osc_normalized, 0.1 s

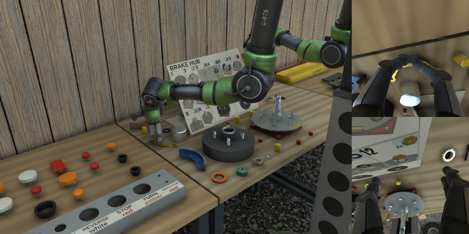R 458 -184 127, 0 0 -100, -15 -99 0, 126, tips 0 -75 146, 12 74 147, -12 74 147. L 486 353 23, 0 0 -100, 95 -31 0, 2, tips 0 11 143, 12 6 140, -12 -21 147. Base. Camera -429 914 618, 73 -54 -43, -61 -79 -5

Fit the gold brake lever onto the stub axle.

[0.000, 0.000, 0.000, 0.000, 0.000, 0.000, -1.00, 0.000, 0.000, 0.000, 0.000, 0.000, 0.000, 0.000, 0.000, 0.000, 0.000, 0.001, 0.029, -0.001, -0.004, -0.007, 1.00, 0.000, 0.000, 0.000, 0.000, 0.000, 0.000, 0.000, 0.000, 0.000, 0.000, 0.000, 0.000]
